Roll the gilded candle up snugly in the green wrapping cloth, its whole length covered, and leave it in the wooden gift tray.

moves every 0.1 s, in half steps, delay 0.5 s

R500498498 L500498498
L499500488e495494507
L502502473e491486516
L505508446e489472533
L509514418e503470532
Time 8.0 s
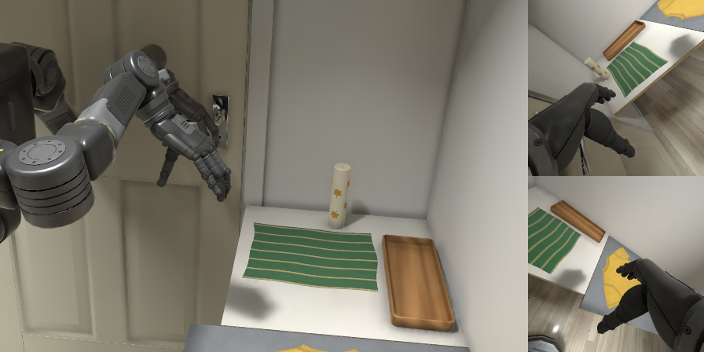C525 R474630510500600500598500479096t515488623i521606624m504606625r487607622l472604602e434595438 L462653611500600500402500521096t515512623i521394624m504394625r487393622l472396602e389662630

L500498500500500500500
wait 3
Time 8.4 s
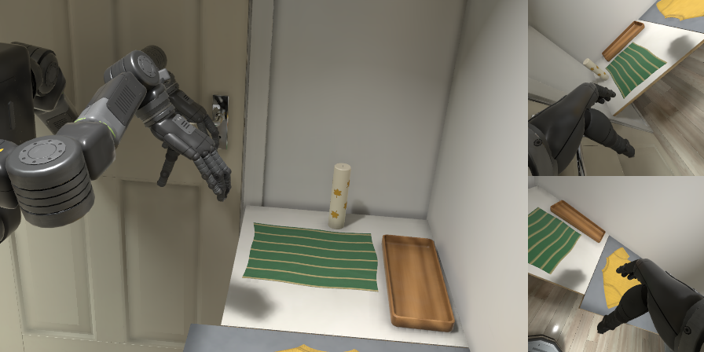C525 R474629510500600500598500479096t515488623i521606624m504606625r487607622l472604602e434594438 L462654607499600499402500521096t515512623i521394624m504394625r487393622l472396602e388660632

L498500498
hold
B502496505
B507487518
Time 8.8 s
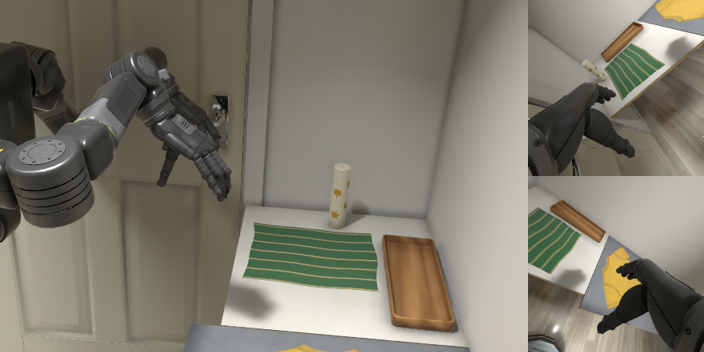C525 R474629510500600500598500479096t515488623i521606624m504606625r487607622l472604602e435594438 L462654607500600499402500520096t515512623i521394624m504394625r487393622l472396602e388660632

B513476535
B520465551
B525457562
B528451570
B530450574
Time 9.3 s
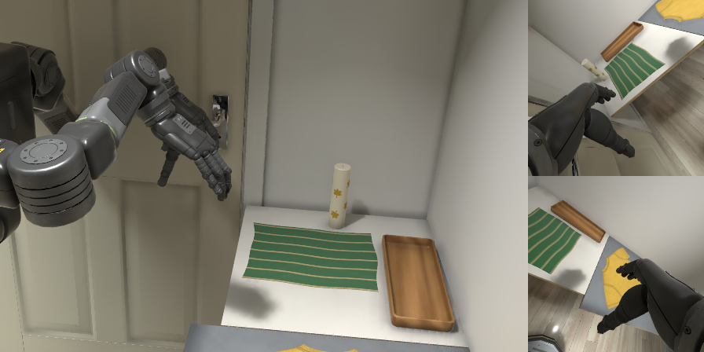C525 R474629511500600499598500481096t515488623i521606624m504606625r487607622l472604602e437595437 L461654608499600499402500519096t515512623i521394624m504394625r487393622l472396602e386660630

B529451572
B527456566
B522462556
B517471542
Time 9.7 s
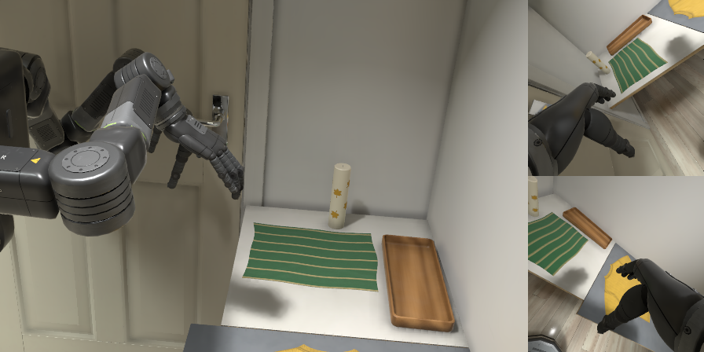C525 R482629510500600500600500498096t515488623i521606624m504606625r487607622l472604602e456595432 L452654603500600499400500502096t515512623i521394624m504394625r487393622l472396602e375660615

B510482526
B505493512
B504499510
L495500505 B508499520
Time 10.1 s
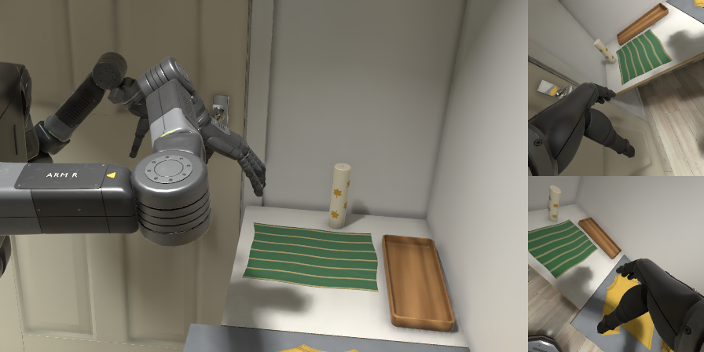C525 R490630512500600500599500517096t515488623i521606624m504606625r487607622l472604602e480594432 L443654598500600499401500483096t515512623i521394624m504394625r487393622l472396602e365660594

B515497535
B521496548
B527494559
B531494567
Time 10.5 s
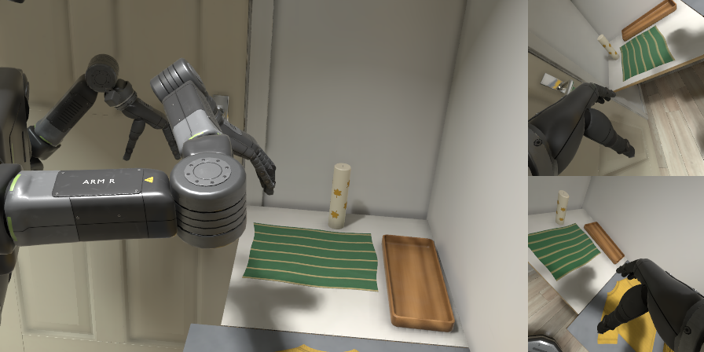C525 R492629515500600500597500523096t515488623i521606624m504606625r487607622l472604602e486594433 L440654598500600499403500477096t515512623i521394624m504394625r487393622l472396602e363660589

B534494574
B536495580
B536495581
B535495579
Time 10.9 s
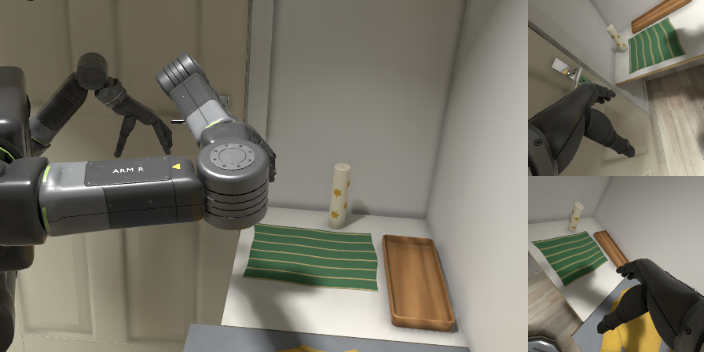C525 R495629527500600500594500534096t515488623i521606624m504606625r487607622l472604602e500595445 L433654603500600499406500466096t515512623i521394624m504394625r487393622l472396602e358660586

B533494575
B531494570
B528495562
B523496551
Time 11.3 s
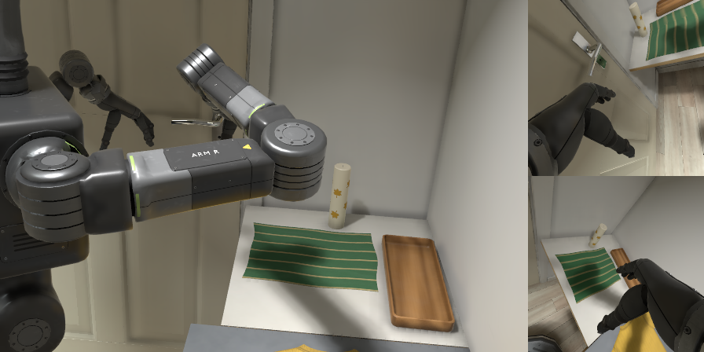C525 R497629552500600500584500554096t515488623i521606624m504606625r487607622l472604602e519594473 L420654612500600499416500446096t515512623i521394624m504394625r487393622l472396602e350660578

B518497540
B512498527
B506499514
hold
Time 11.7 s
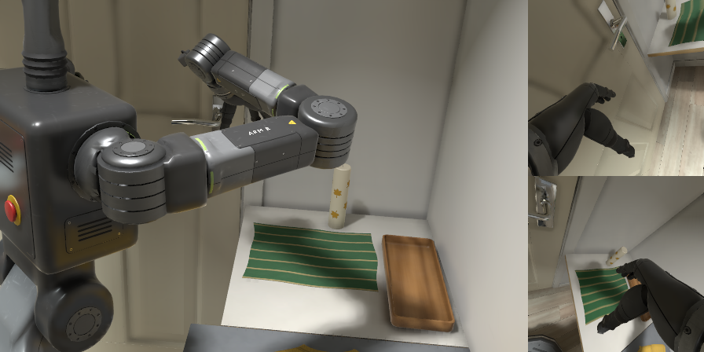C525 R494630573500600500572500570096t515488623i521606624m504606625r487607622l472604602e531594500 L407654617500600499428500430096t515512623i521394624m504394625r487393622l472396602e344660569

hold
hold
hold
hold
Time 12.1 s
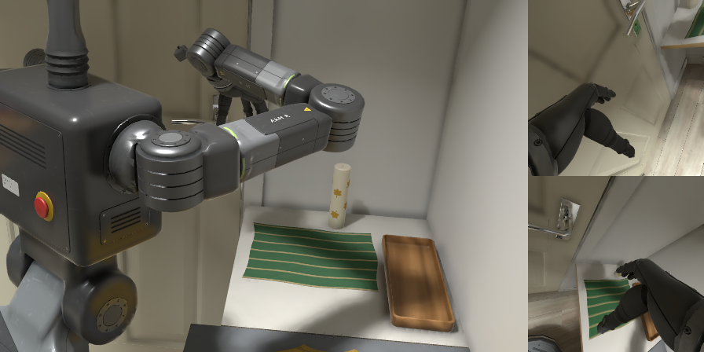C525 R491630583500600500565500576096t515488623i521606624m504606625r487607622l472604602e534594513 L400654619501600499435500424096t515512623i521394624m504394625r487393622l472396602e342660565

R508504500504504501500t500504501i500496501m500496500r500496500l500497502 L515500495500504500500t500496501i500504501m500504500r500505500l500503502e488490502
R514508497509506502500t500510501i500490501m500490500r500490500l500493504 L532504487500508500500t500490501i500510501m500510500r500510500l500507504e479480507
R526516497517512504500t500505501i500496501m500499500r500494500l500496502 L556510476500514500500t500489501i500512501m500512500r500512500l500509504e487480515
R536524496526518505500t500521503i500490502m500493500r500493500l500495503 L579514467500520500500t500488500i500512500m500512500r500512500l501509504e507492525
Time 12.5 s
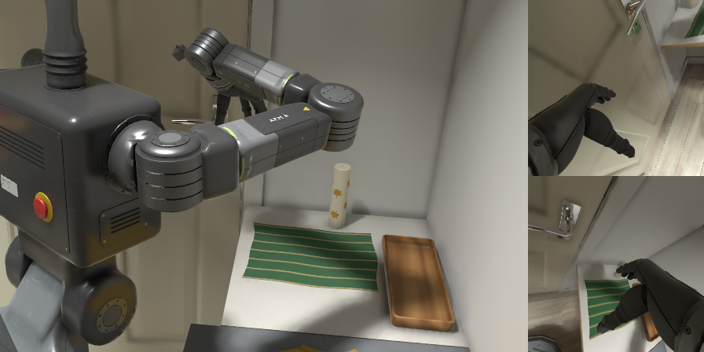C525 R490629582500600500565500576096t515488623i521606624m504606625r487607622l472604602e535594513 L400654618501600499435500424096t515512623i521394624m504394625r487393622l472396602e342660566

R545532499530522506500t500503500i500497500m500496500r500498500l500498501 L598518461502526500500t500488500i500511500m500512500r500512500l501508503
R547536498532524507500t500501499r500496500l500498501 L608520459502528500500t500488500i500511500m500512500r500512500l500509502
R547534500534526507500m500497500 L610520458500528500500t500488500i500505500m500504500r500506500
R545534499534526507500t500511501i500495501m500495500 L608520459500528498500t500498500i500501500m500501500r500501500
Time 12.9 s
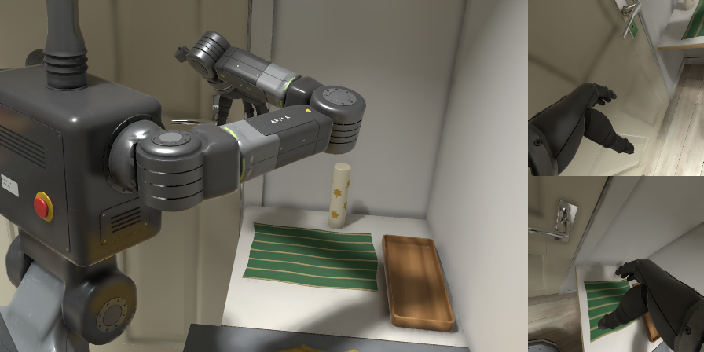C525 R493631582499600505568497573088t515496624i521598626m504600625r488599622l472599605e536596510 L405655616500600499431499427084t515503624i521404626m504403625r488403622l472402606e340657567

R545534499534524507500t500499500i500500499m500499500 L607520457500528498500t500496500i500502500m500502500r500501500l500502500e573520534
R545536499532524507500 L607520457502528498500t501482498i500511499m500507499e581524526
R547536498534524507500i500503499 L611520456502530500500t500501500i500502500m500502500e591524524
R545536499534524507500 L609520456502530500500t500505500e590522520
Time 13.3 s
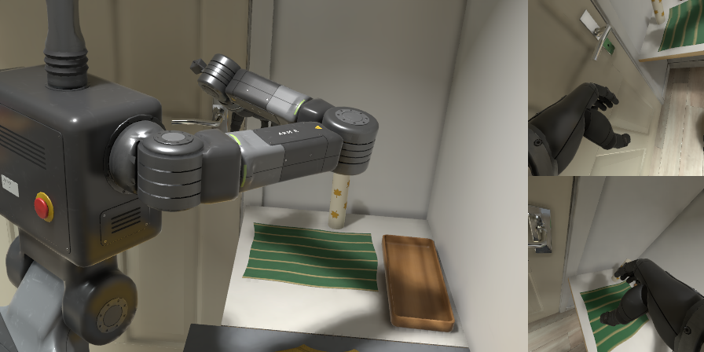C525 R501637583497597526579486560080t515500624i521594626m504596625r488595622l472596607e541604503 L424659609500600499420499440057t515489624i521417626m504416625r488416622l472414609e346657575

R543538499534524507500e510524469 L609522456500528498500m500498500
R539538500532524507500e512458491 L607520457500528498500i500498500
R541536501534526507500e508390519 L601518458500526498500
R543534501532526507500e491358545 L592516462502524500500
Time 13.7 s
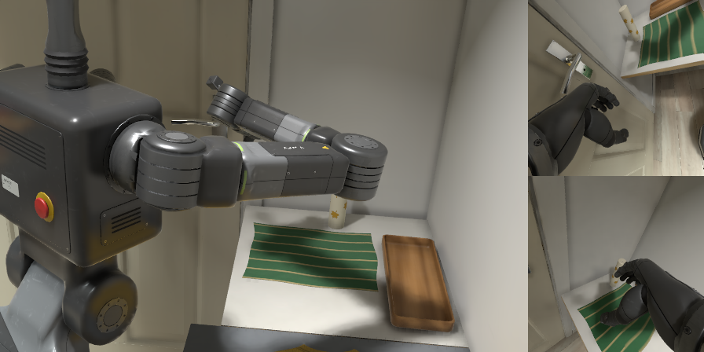C525 R509644584499588547588479542079t515500625i521594625m504594625r488595622l472595607e544613496 L445663601500600500410500456041t516478624i521423625m504420625r488417622l472415609e361661581

R545536499532526507500e470366562 L571514471502520500500
R547536498532526507500e454396571 L547508480500514498500
R547538498534526507500e448434572 L522504489
R545538499532526507500e451472566 L507502494500502498500
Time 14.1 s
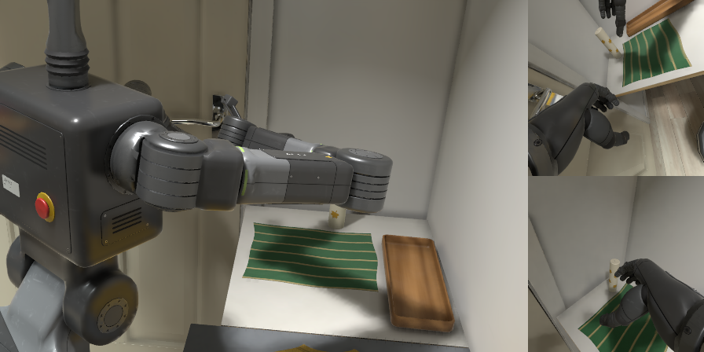C525 R517651585504576565594476523080t515499625i521595625m504594625r488595622l472595607e546608493 L465668593500600500404500474055t515488624i521419626m504418625r488417622l472415609e378664583

R543534499532526507500e457504556
R543538501532526507500e467524546
R541538501534526507500e473542538
R541536501534526507500e483552526
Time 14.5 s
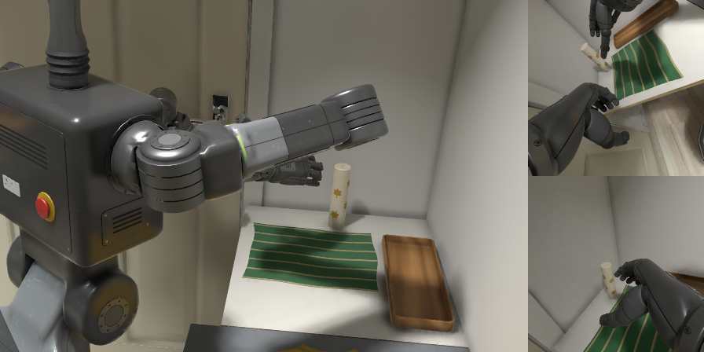C525 R527658586512560579597478502080t515499625i521595625m504594625r488595622l472595607e539588506 L476670589500600500401500484055t515488624i521418626m504418625r488417622l472415609e388665583

R539538502532526507500e484558522
R541538501532526507500e485562517 L500496498
R540540506530524506500e488564511
R539544512528520506500e484568512
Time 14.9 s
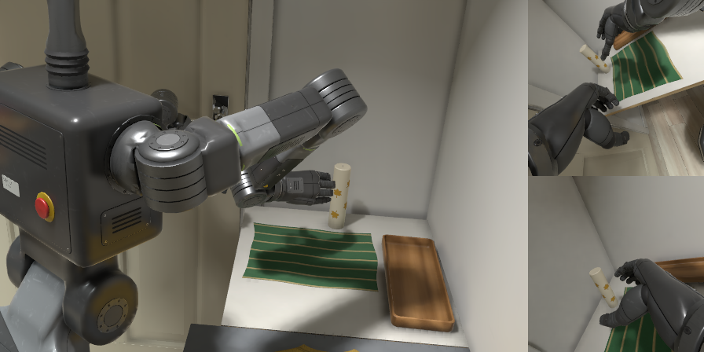C525 R536664587523543587597484482080t515499625i521595625m504594625r488595622l472595607e532591515 L476670589500600500401500484055t515488624i521418626m504418625r488417622l472415609e387665583

R536546525519514504500
R530546535513508503500
R522538534
R514528526
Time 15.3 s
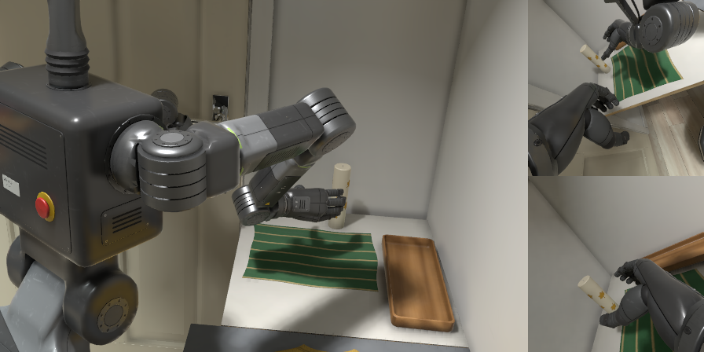C525 R544671588536525590593494464080t515499625i521595625m504594625r488595622l472595607e529602518 L476670589500600500401500484055t515488624i521418626m504418625r488417622l472415609e387665583

R507514515
hold
R500496498500502500500
R500496498
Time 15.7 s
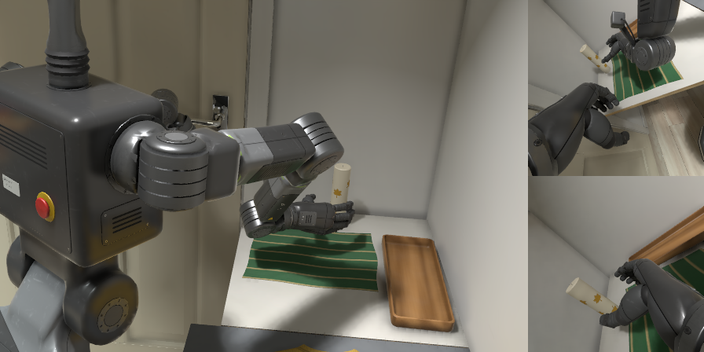C525 R550679594542517589590500457080t515499625i521595625m504594625r488595622l472595607e525614521 L476670589500600500401500484055t515488624i521418626m504418625r488417622l472415609e387665583

hold
R500498498
hold
hold
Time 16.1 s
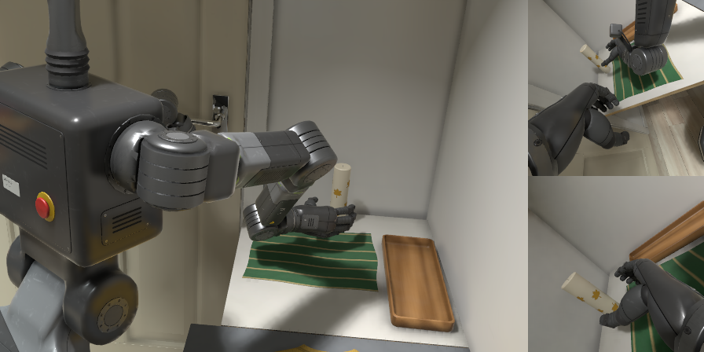C525 R551682596542517589590500457080t515499624i521595625m504594625r488595622l472595607e524616521 L476670589500600500401500484055t515488624i521418626m504418625r488417622l472415609e387665583

L499496496
hold
L499496496
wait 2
R503498503t500504500i500494500m500495500r500495500l500496502
R505498513
